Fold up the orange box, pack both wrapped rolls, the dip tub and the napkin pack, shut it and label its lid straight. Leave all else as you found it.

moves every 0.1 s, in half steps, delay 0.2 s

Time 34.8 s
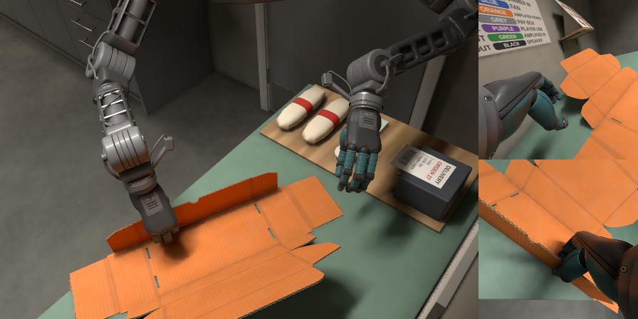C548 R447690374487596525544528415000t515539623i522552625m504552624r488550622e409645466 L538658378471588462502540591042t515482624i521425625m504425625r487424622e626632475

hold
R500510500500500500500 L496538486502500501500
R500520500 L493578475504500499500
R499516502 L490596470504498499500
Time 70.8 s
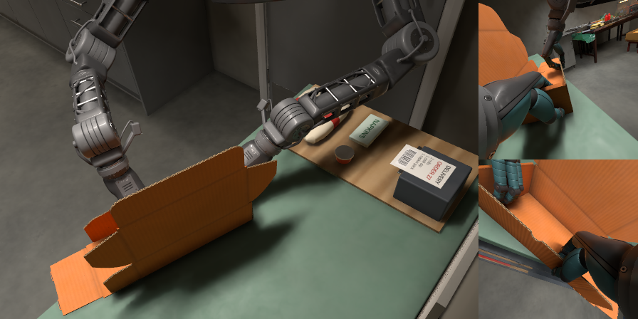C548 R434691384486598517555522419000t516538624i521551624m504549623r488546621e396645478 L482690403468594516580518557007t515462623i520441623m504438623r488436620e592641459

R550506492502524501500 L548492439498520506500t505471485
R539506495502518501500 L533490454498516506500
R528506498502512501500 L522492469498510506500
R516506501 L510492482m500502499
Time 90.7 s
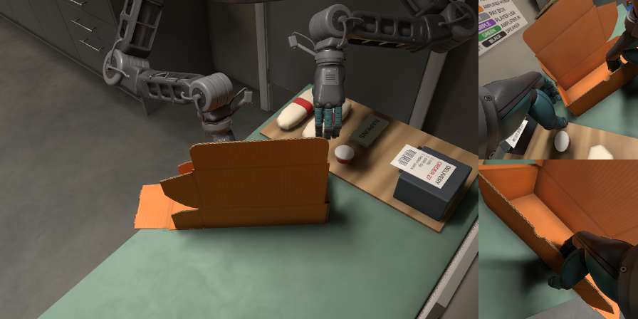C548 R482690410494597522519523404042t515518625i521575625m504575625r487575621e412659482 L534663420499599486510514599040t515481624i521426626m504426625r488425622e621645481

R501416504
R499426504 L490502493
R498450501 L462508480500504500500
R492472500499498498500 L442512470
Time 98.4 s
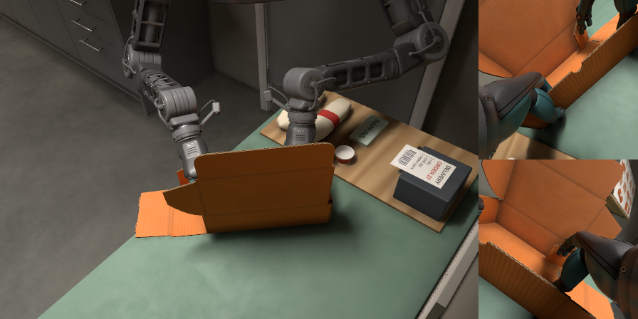C548 R473684391518594472520468407077t515503625i521590626m505599624r487591622e415669505 L517692410500600504514496599000t516463624i521450625m505452623r487453622e604653475

R490448514500492500500m499493502
R490460518498486501500m499491501
R488470526496478501500
R485484535493470502500m500496500
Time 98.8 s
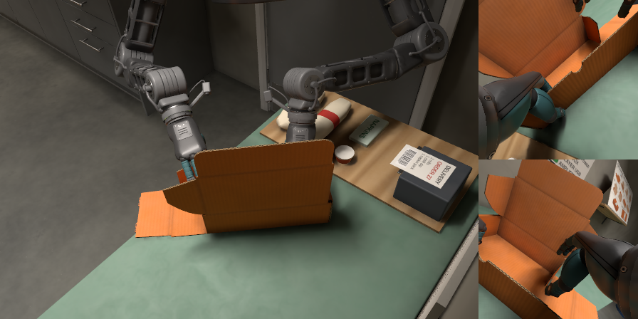C548 R471670393520594471524467409076t515502625i521591626m504596625r487591622e409665503 L517692410500600504514496599000t516463624i521451625m505452623r487453622e604653475

R485494541493466504500e441466528
R485498541493464504500
R487500542493462502500
R485498541491462501500
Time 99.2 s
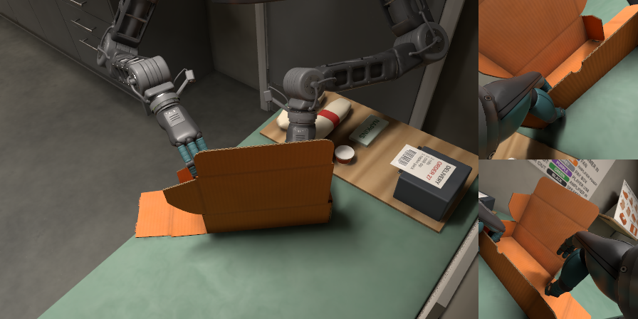C548 R467667400524593471545463419074t515502625i521591626m504591625r487591622e397658508 L517692410500600504514496599000t516463624i521450625m505452623r487453622e604653475

R486500540491464501500
R488512532495472503500
R491526522498480501500
R495540511
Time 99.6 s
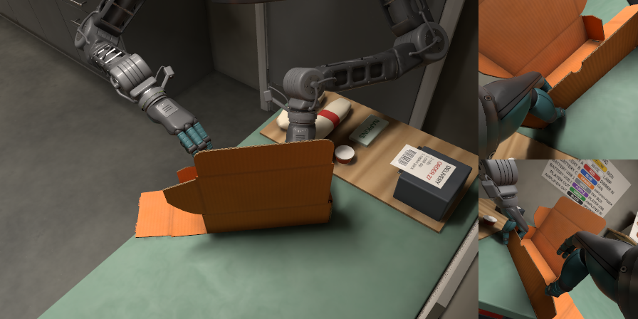C548 R464666408530591472565459436074t515502625i521591626m504591625r487591622e386648512 L517692410500600504514496599000t516463624i521451625m505452623r487453622e604653475

R498548501500496500500
R501544496
R500534492500498500500
R498520479500496500500
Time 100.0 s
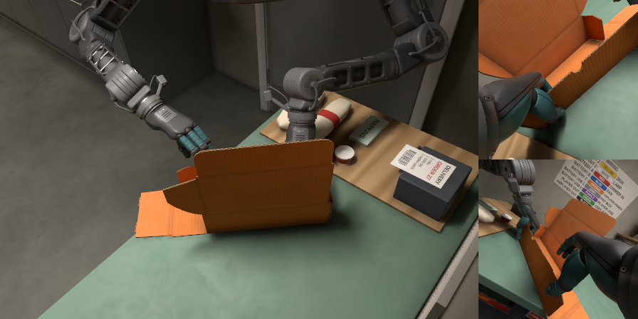C548 R464675410531591474570459441073t515502625i521591626m504591625r487591622e386648513 L517692410500600504514496599000t516463624i521451625m505452623r487453622e604653475

R500508466500492500500
R509502457500488500500
R520502456500486500500
R535500462500484500500t500501500
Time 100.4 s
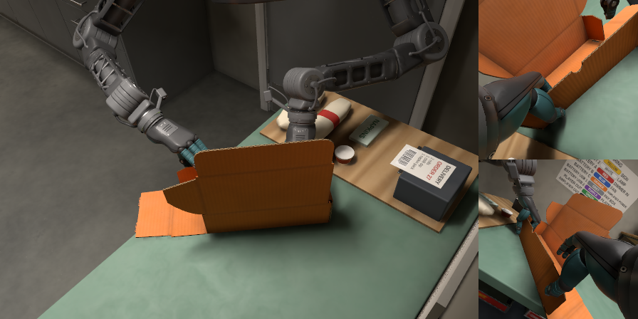C548 R464679404533591475573459445074t515502625i521591626m504591625r487591622e390651506 L517692410500600504514496599000t516463624i521451625m505452623r487453622e604653475

R546500472500482500500t499503500
R556502488500480500500t500505500
R560502504500482500500
R557502520500482500500t501506500
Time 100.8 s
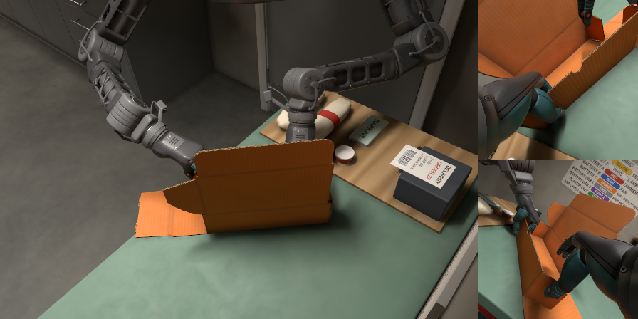C548 R472679396535591480579459455077t514499624i521591626m504591625r487591622e397654494 L517692410500600504514496599000t516463624i521451625m505452623r487453622e604653475

R550502534500482500500t501506500
R537500543501486498500
R526500544501490498500t502503501
R512502529t503501501
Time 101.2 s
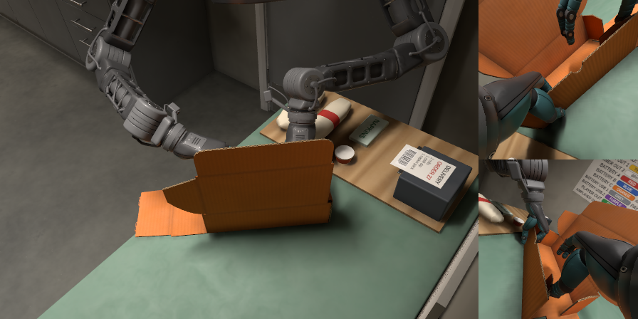C548 R484678400537591485585460466072t513504624i521591626m504591625r487591622e400656491 L517692410500600505514496599000t516463624i521451625m505452623r487453622e604653475

hold
Rt504500501
Rt505500500
Rt505500500
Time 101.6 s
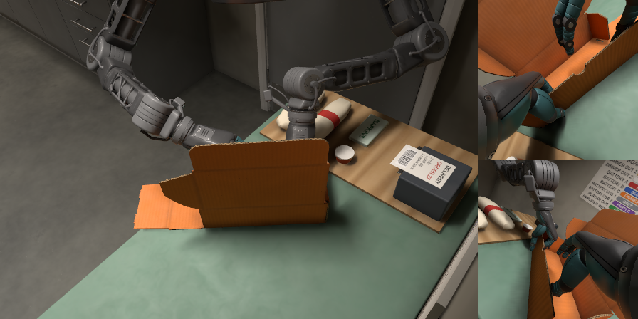C548 R486678405538591486586459469071t513505625i521591626m504591625r487591622e399656493 L517692411500600505514495599000t516463624i521451625m505452623r487453622e604653475

Rt505500500
Rt505499500
hold
Rt505498500
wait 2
R490494491500506500500t501512500i500489500m500488500r500488500
R481486480500508500500t500512500
R481480480500508500500t499512500i500489500m500488500r500488500
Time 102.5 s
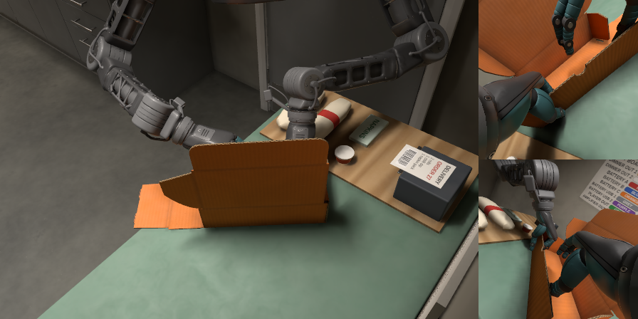C548 R486678405538591486586459469072t515504624i521590626m504590625r487591622e399656492 L517692411500600505515495599000t516464624i521451625m505452623r487453622e604653475

R488478486500506500500t500502500i500499500m500499500
R488466490500504500500t501513498i499493499m500496499r500495500
R486456491500504500500t502526494i499485497m500492498
R481460494500506500500t503536489i499479495m500487497
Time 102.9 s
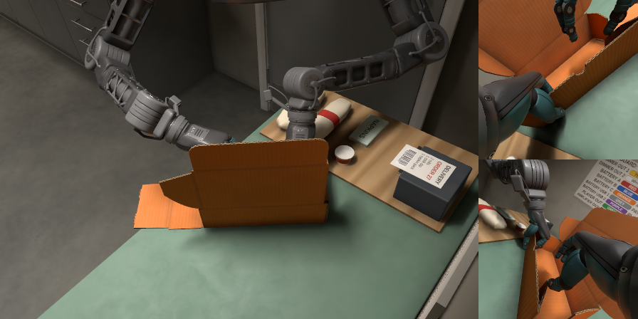C548 R483674401538591484584459465049t515516624i521579626m504579625r487577622e398654491 L517692411500600505515495599000t516463624i521451625m505452623r487453622e604653475

R473470498498506499500t502524492i500484496m500489498
R466484500499504498500t498480505i501509503m500504502
R460494502499504496500
R434506505498506493500m500507502
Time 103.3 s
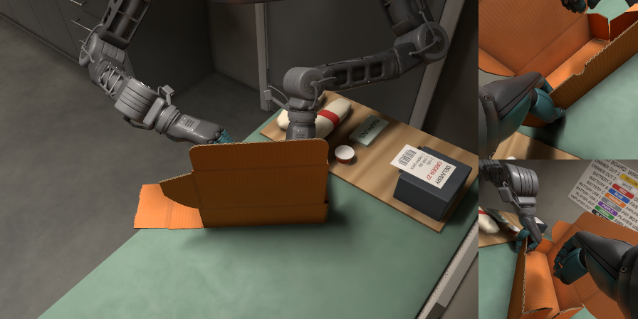C548 R478666399538591482583458462000t518548616i520560622m504566623r487575622e395651491 L517692411500600505515495599000t516463624i521451625m505452623r487453622e604653475

R405514509494510492500i500504500
R393518509494512492500
R393518509495510490500
R393518507495510490500
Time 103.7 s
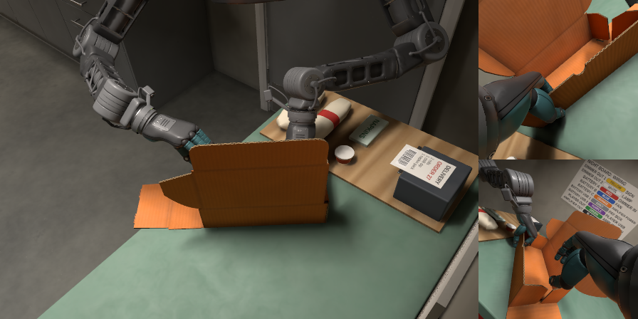C548 R462667400541588477578453458039t515520624i521574626m504574625r487575622e389649503 L517692411500600505514495599000t516463624i521451625m505452623r487453622e604653475

R393518507495512490500
R400516507494510492500
R412516507494508492500
R434520505495508494500
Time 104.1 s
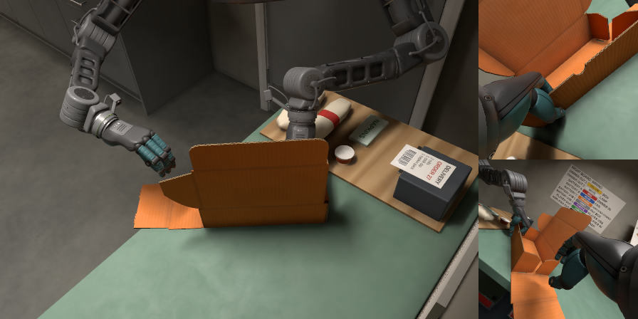C548 R439671401546584470570445454040t515519624i521574625m504574625r487575622e388650514 L517692411500600505515495599000t516463624i521451625m505452623r487453622e604653475

R455526505497506495500
R470532503
R479542502499502498500
R484556499497500497500
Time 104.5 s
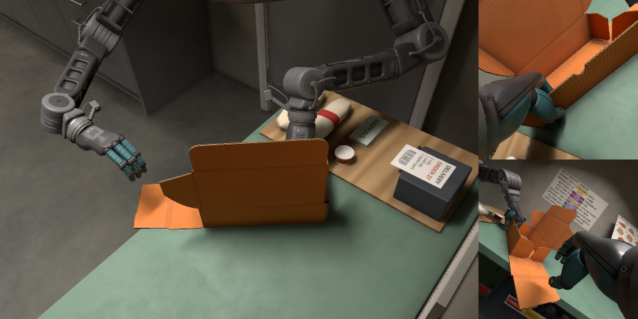C548 R426676402548580465565440453040t515519624i521574625m504574625r487575622e390653517 L517692411500600505515495599000t516463624i521451625m505452623r487453622e604653475

R487564500497500497500
R493544502e511510497
hold
hold
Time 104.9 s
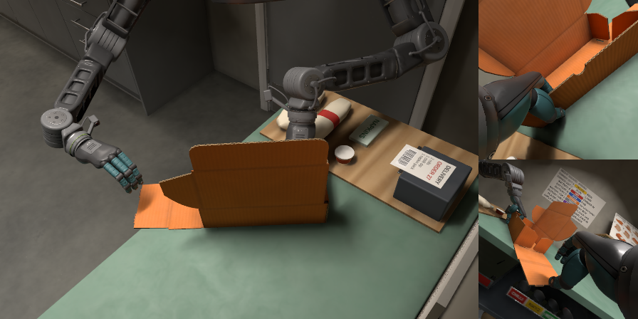C548 R423687402550579463564438454040t515519624i521574625m504574625r487575622e395657516 L517692411500600505515495599000t516463624i521451625m505452623r487453622e604653475

hold
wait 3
R498500501
hold
hold
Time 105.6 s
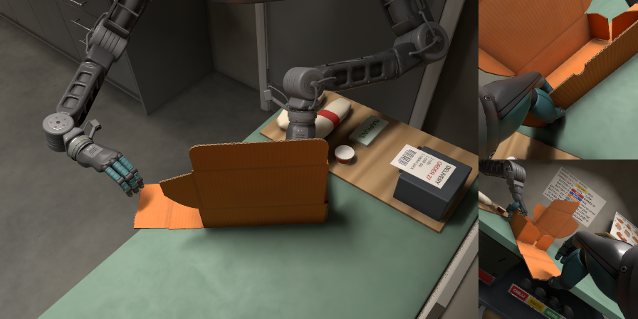C548 R423688403550579463564438454040t515519624i521574625m504574625r487575622e394656516 L517692411500600505514495599000t516463624i521451625m505452623r487453622e604653475

hold
R503522503
R506542506
R513538506 L503520505
R516522503500502500500
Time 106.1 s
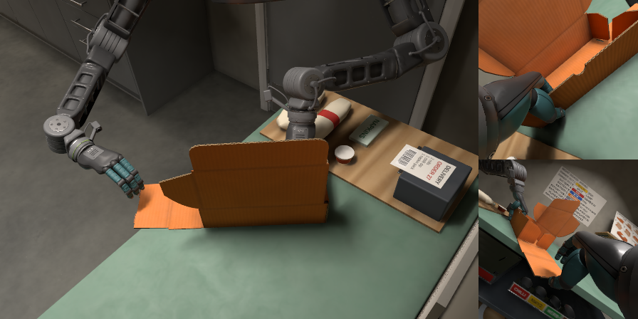C548 R423692403550579464564438454040t515519624i521574625m504574625r487575622e396658516 L517692411500600505514495599000t516463624i521451625m505452623r487453622e604653475

R525510501
R533502502
R529494502
R520486502
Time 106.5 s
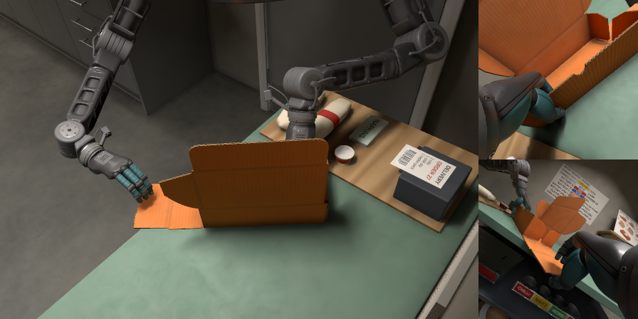C548 R429695403549579463563438453040t514519624i521574625m504574625r487575622e398660517 L517692411500600505515495599000t516463624i521451625m505452623r487453622e604653475

R512468502
R510452501t501501500e480484504
R508452500501498498500
R510458501501494498500t501502500
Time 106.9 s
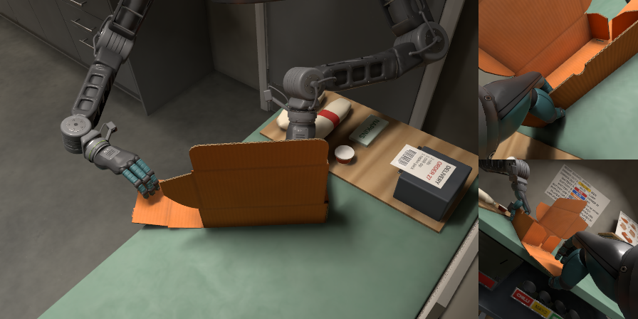C548 R432689403549579463564438453041t514518624i521574625m504574625r487575622e396658518 L517692411500600505515495599000t516463624i521451625m505452623r487453622e604653475

R518450495500488500500
R530440490500482500500
R544432486500476500500
R555432485500474500500
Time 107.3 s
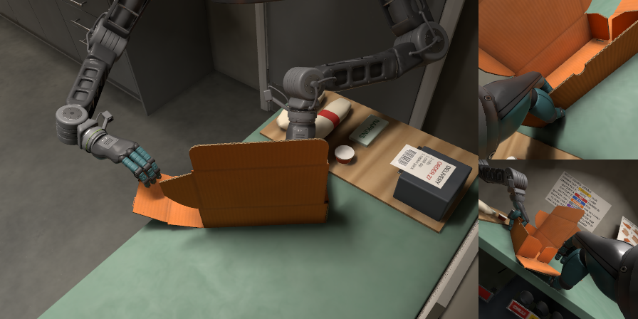C548 R436677402552579467567438459040t515519624i521574625m504574625r487575622e393655514 L517692411500600505514495599000t516463624i521451625m505452623r487453622e604653475

R556442488500478500500t500502500
R553458491502482501500
R544470495500488500500
R539478497500494500500t500502500
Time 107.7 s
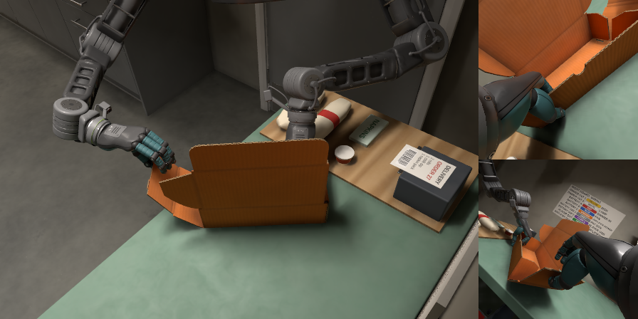C548 R448665399557579477573439470040t515519625i521574625m504574625r487575622e392653503 L517692411500600505514495599000t516463624i521451625m505452623r487453622e604653475

R554478500
R573476501t500502500e508502481
R584482501e513504479
R582490500e519510479
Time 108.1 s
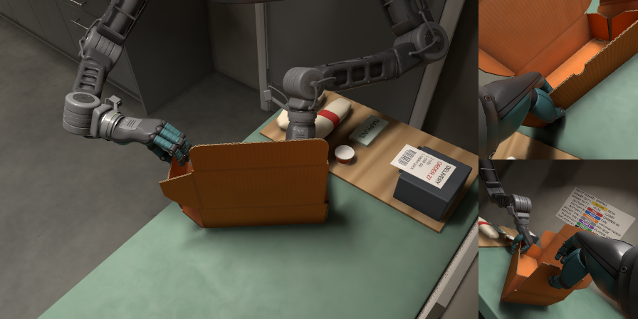C548 R461659399557579478574439472039t515520625i521574625m504574625r487575622e394653498 L517692411500600505514495599000t516463624i521451625m505452623r487453622e604653475

R563498500499500498500e519512485
R541506502
R537518503499500496500
R535522502498500493500
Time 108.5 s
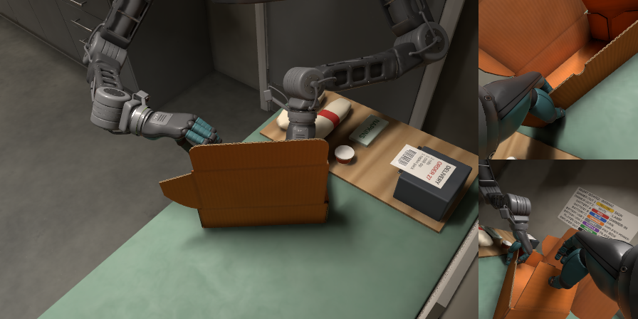C548 R474658398558579478574438473040t515519625i521574625m504574625r487575622e397655495 L517692411500600505514495599000t516463624i521451625m505452623r487453622e604653475

R495506503497500489500t501503499
R443486503496500486500t501503499
R409486503493500488500
R400496505493502488500
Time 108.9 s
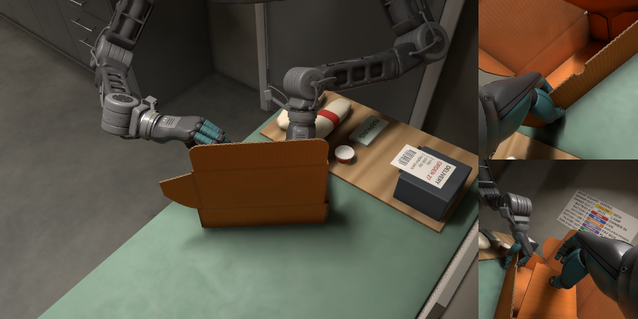C548 R473659399563574476569432474037t515522624i521574625m504574625r487575622e399657498 L517692411500600505515495599000t516463624i521451625m505452623r487453622e604653475

R400506507495506488500
R399512509497510489500t500499500
R405516511497512491500e488498538
R415516512497514495500t500498501
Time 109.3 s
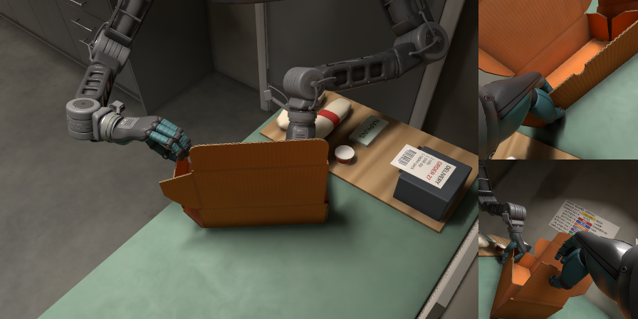C548 R452659400569567471561425474038t515521624i521574625m504574625r487575622e397658505 L517692411500600505514495599000t516463624i521451625m505452623r487453622e604653475

R447510509499510498500
R482504503
hold
R500500500
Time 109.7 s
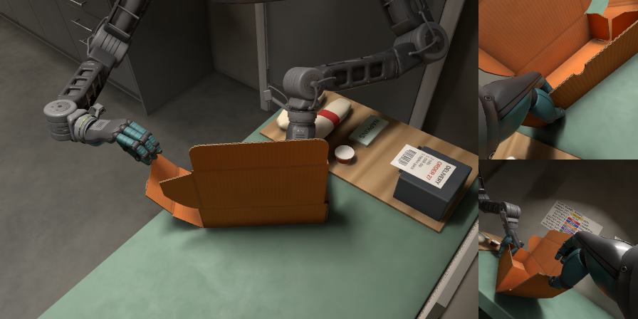C548 R440662401568564465557423471040t515519625i521574625m504574625r487575622e396658510 L517692411500600505514495599000t516463624i521451625m505452623r487453622e604653475

R493502502499502502500
R465510500499512504500
R437518500498520508500
R435520501498520508500
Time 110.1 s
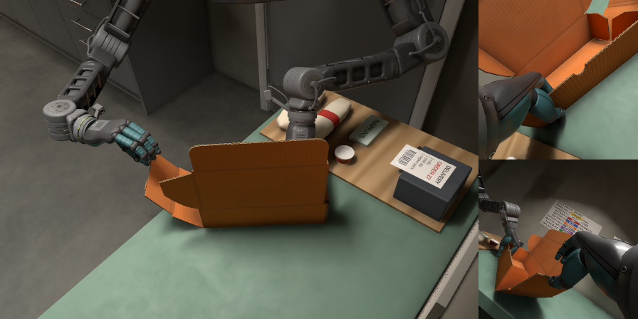C548 R437662401566565462557424469040t515519625i521574625m504574625r487575622e396658512 L517692411500600505515495599000t516463624i521451625m505452623r487453622e604653475

R452518500496516505500
R475520499497510503500
R492524500
R502538501500502500500e507506504
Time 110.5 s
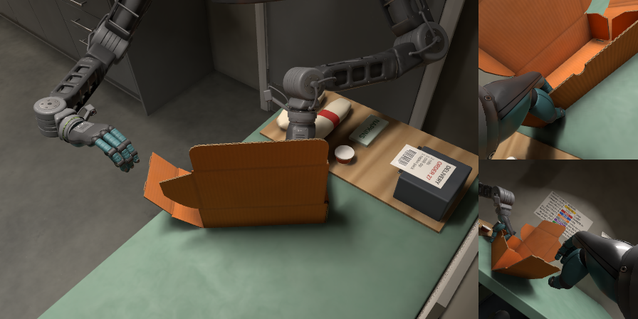C548 R426667400559566454556425464040t515519625i521574625m504574625r487575622e396658516 L517692411500600505514495599000t516463624i521451625m505452623r487453622e604653475

R510550501
R514544502
R517524499500496500500
R532510499500490500500
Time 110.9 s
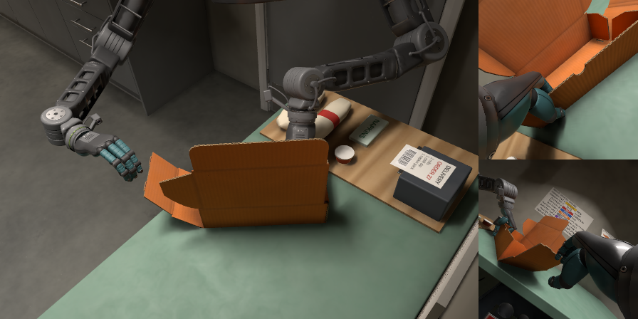C548 R428676400558566453556425464040t515519625i521574625m504574625r487575622e399660517 L517692411500600505514495599000t516463624i521451625m505452623r487453622e604653475

R553502497500482500500
R573498495499476498500
R583496494499472498500
R585496497499474498500
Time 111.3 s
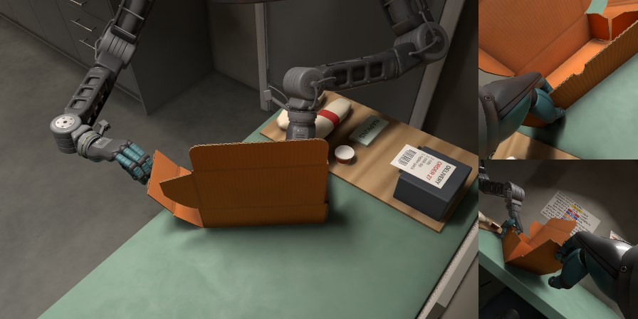C548 R437677400563566459559425470040t515519625i521574625m504574625r487575622e400661513 L517692411500600505514495599000t516463624i521451625m505452623r487453622e604653475

R578498497500476500500
R572502497504480507500e505494462
R566502497504484514500e498490466
R561502498507488519500
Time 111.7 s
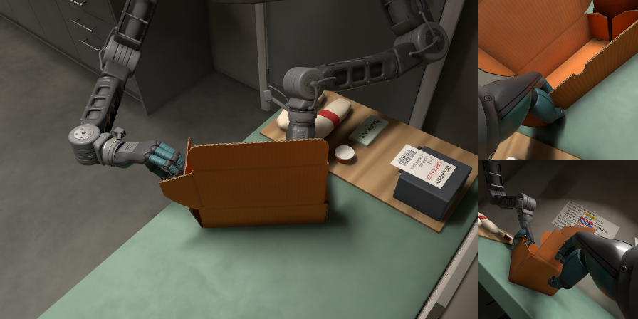C548 R457676399569567473565426482040t515519625i521574625m504574625r487575622e404662502 L517692411500600505514495599000t516463624i521451625m505452623r487453622e604653475

R556504501508490523500
R544508501508490530500i500504501
R527512500506490533500i500503501
R515514498506492535500i500502501
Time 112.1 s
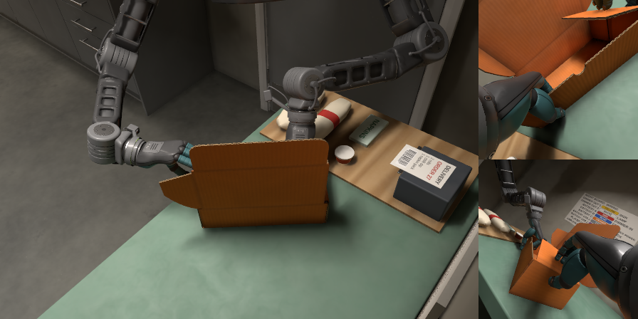C548 R467676399561577481576436485039t515519625i521573625m504574625r487575622e403660497 L517692411500600505514495599000t516463624i521451625m505452623r487453622e604653475

R513518500508494536500
R513526500508492536500t500501499i500499499
R510532501506492533500t501502499i500499499
R506532500504492522500t501503499
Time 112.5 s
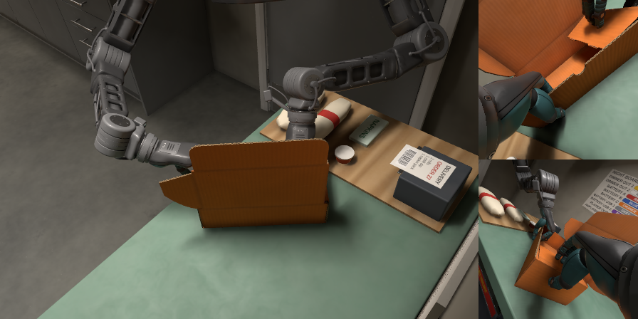C548 R470681398536593489592463488042t515518625i521575626m504574625r487575622e400654487 L517692411500600505514495599000t516464624i521451625m505452623r487453622e604653475

R500532500502492513500t501502500r500496500
R490536499500490506500t500506500i500497500m500498500r500495500
R480538498499488502500t500507499i500495499m500497499
R484526499500492500500t500506499r500499500
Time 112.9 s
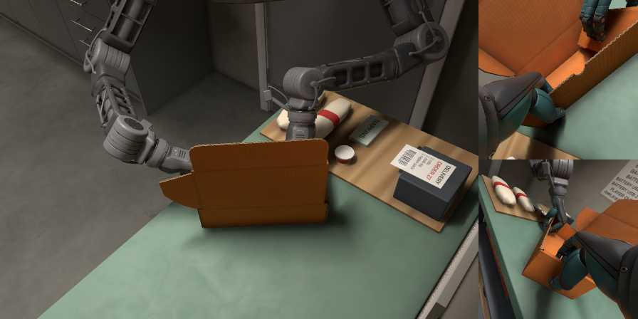C548 R469687398525596493596474494040t515520624i521574625m504575625r487573622e401652483 L517692411500600505514495599000t516463624i521451625m505452623r487453622e604653475

Rt500497500i500501500m500501500r500503500
R498502501t500495501i500503501r501504500
hold
Rt500502501i500502501r500496500
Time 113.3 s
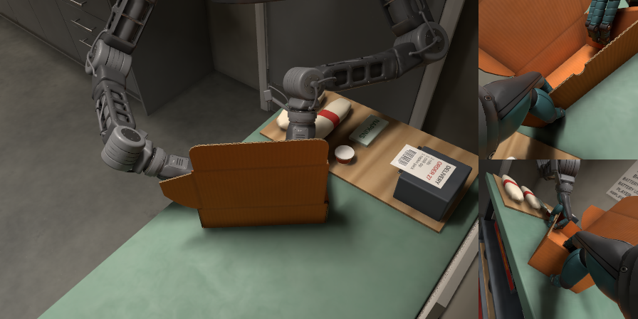C548 R467691397526596494597474498038t515521624i521574625m504574625r487574622e402653482 L517692411500600505514495599000t516463624i521451625m505452623r487453622e604653475

Rt500505500
Rt500506500i500499500r500499500
Rt500505500i500499500
Rt500504500
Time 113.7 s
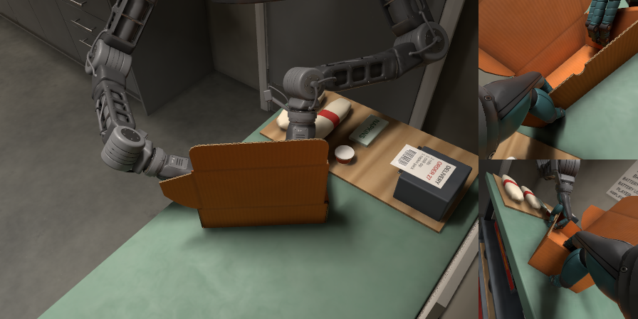C548 R467691397526596494597474498036t515524624i521576626m504575625r487573622e402653482 L517692411500600505514495599000t516463624i521451625m505452623r487453622e604653475

Rt500504500
Rt500504500
Rt500504500
Rt500502499i500496499r500499499
Rt501516495i500488498m500495499r500496499
Rt503528488i500481495m500490497r500495499
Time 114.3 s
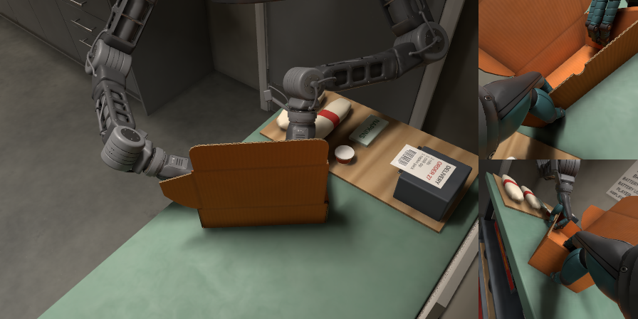C548 R467691397526596494597474497031t515529625i521576626m504575625r488575622e402653482 L517692411500600505514495599000t516463624i521451625m505452623r487453622e604653475

Rt504533485i499480494m501490497r500495499
Ri499483495r500496499
Rt504531486i499483495m500493498r500496499
hold
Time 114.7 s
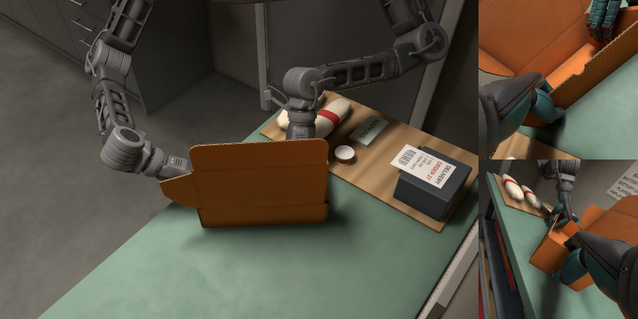C548 R467691397525597494597475497021t515534623i521569625m504570624r488571621e402653482 L517692411500600505514495599000t516463624i521451625m505452623r487453622e604653475

hold
Ri500483495
hold
hold
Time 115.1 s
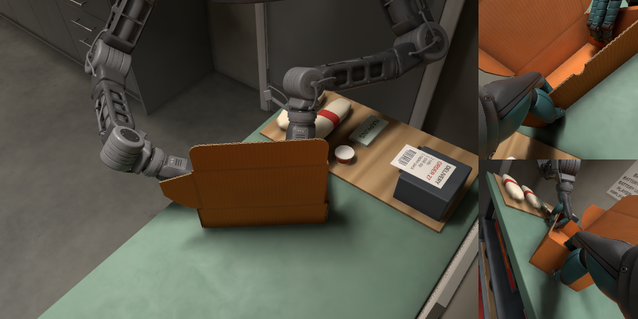C548 R467691397525597494597475497020t515534623i520569625m504570624r488570621e402653482 L517692411500600505514495599000t516463624i521451625m505452623r487453622e604653475

hold
hold
hold
hold
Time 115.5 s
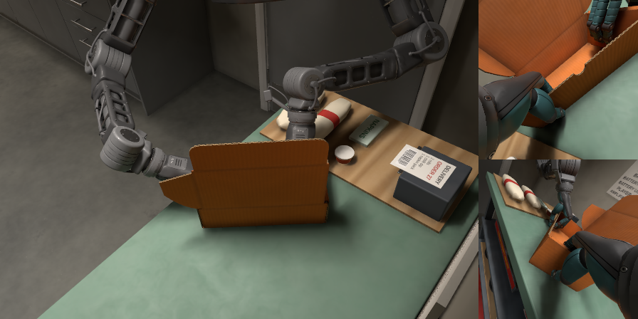C548 R467691397525597494597475497020t515534623i521569625m504570624r488570621e402653482 L517692411500600505514495599000t516463624i521451625m505452623r487453622e604653475

R506498502500500506500
R508500502500500519500
R510500503501502525500
R510502503503502526500
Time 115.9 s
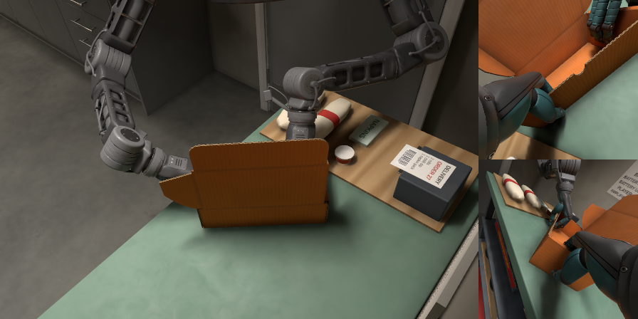C548 R467691397521598494598479497019t515534623i521568624m504569624r488569621e402652481 L517692411500600505514495599000t516463624i521451625m505452623r487453622e604653475

R508504502503502526500
R507504504503502526500
R505504504500500519500t504532484i499487497m501497500r500498500
R503506503501500511500
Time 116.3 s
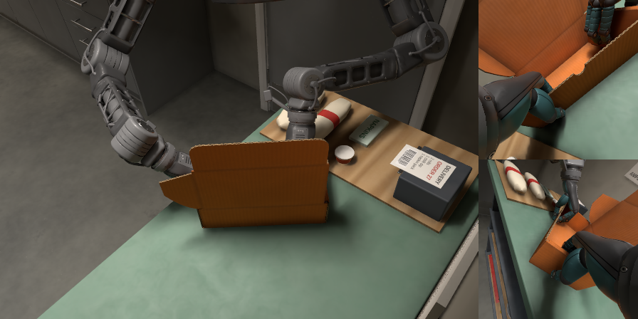C548 R467691397503600494600497496019t515533624i521567624m504568623r488568620e402649477 L517692411500600505514495599000t516463624i521451625m505452623r487453622e604653475

hold
hold
R499504504500498487500
R497502503499498475500
